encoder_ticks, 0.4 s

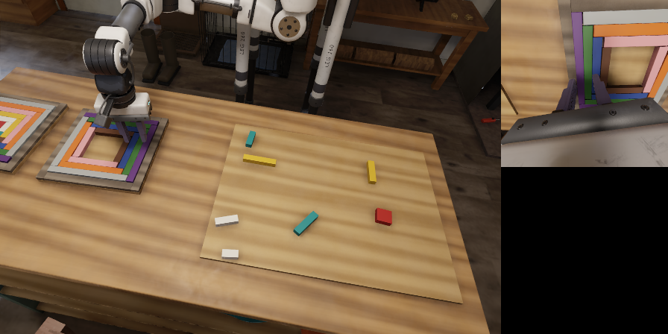R joints 87 97 -87 95 -82 93 -6, 655 -333 75, 0 1 -100, 26 -97 -1, 31. Torso joints 577. Base. Camera 1125 13 641, -61 -6 -79, -17 98 6
3036,3157,1062,3130,1117,3101,1976,31,577,0,0,2048

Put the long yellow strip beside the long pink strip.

3032,3164,1086,3258,1132,3105,1907,31,577,0,0,2048
